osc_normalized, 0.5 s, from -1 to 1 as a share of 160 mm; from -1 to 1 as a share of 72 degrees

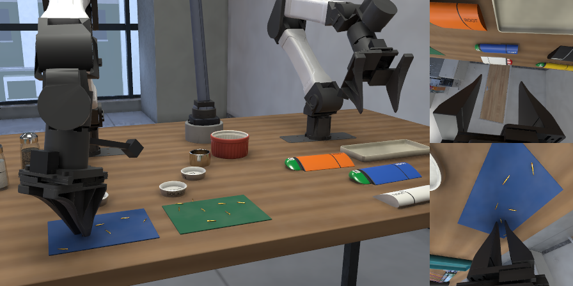R 500 -303 15, 19 -13 -97, 63 78 1, 14. L 293 310 123, 76 -11 -64, 15 99 1, 75. Camera 1120 -278 301, -93 26 -26, 26 96 0

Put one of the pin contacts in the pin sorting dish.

[-0.003, -0.006, 0.000, 0.001, 0.001, 0.000, 0.98, 0.000, 0.000, 0.000, 0.000, 0.000, 0.000, -1.00]
